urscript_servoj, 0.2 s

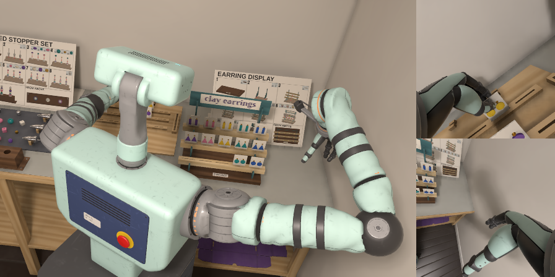R joints 76 103 -37 121 -125 128 -154, 358 -350 422, -23 13 -96, 84 -48 -26, 81, tips 13 -10 103, 18 89 104, 3 90 105. L joints 56 42 -36 35 59 -41 44, 692 435 70, 20 -14 -97, -88 -45 -12, 3, tips 12 -31 104, 17 -47 106, 4 -47 106. Torso joints 289. Base. Camera -461 -389 1089, 69 30 -65, 49 -87 11
servoj([1.3340, 1.7905, -0.6474, 2.1171, -2.1806, 2.2262, -2.6900]) # right
rq_move(0) # right
set_thumb([0.013, -0.010, 0.103]) # right
set_index([0.018, 0.089, 0.104]) # right
set_middle([0.003, 0.090, 0.105]) # right
servoj([0.9705, 0.7261, -0.6204, 0.6122, 1.0305, -0.7211, 0.7699]) # left
rq_move(246) # left
set_thumb([0.012, -0.031, 0.104]) # left
set_index([0.017, -0.047, 0.106]) # left
set_middle([0.004, -0.047, 0.106]) # left
set_torso([0.289])
set_base([0.000, 0.000, 0.0000])

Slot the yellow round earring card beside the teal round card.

rq_move(255) # left
set_thumb([0.012, -0.035, 0.104]) # left
set_index([0.017, -0.042, 0.105]) # left
set_middle([0.004, -0.042, 0.105]) # left
set_base([0.000, 0.000, 0.0002])
